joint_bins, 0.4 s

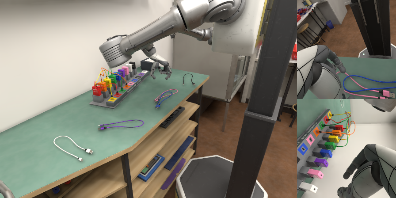R joints 32 41 -39 121 36 -54 -41, 662 -109 1076, 77 -1 -64, 1 100 0, 11, tips 15 31 135, 17 69 136, 7 47 80, -11 43 71. L joints 54 38 -68 117 92 -80 -54, 423 48 941, 1 15 -99, 76 64 10, 36, tips 13 -15 126, 16 -86 127, 7 -47 80, -11 -43 72. Torso joints 849. Base. Camera -154 916 1373, 54 -69 -48, -80 -59 -4

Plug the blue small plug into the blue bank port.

128 128 128 128 128 128 128 25 128 128 128 128 128 128 128 128 128 128 128 128 138 107 117 127 148 98 50 88 128 128 128 128 128 128 128 128 128 128 128 128 128 128 128 128
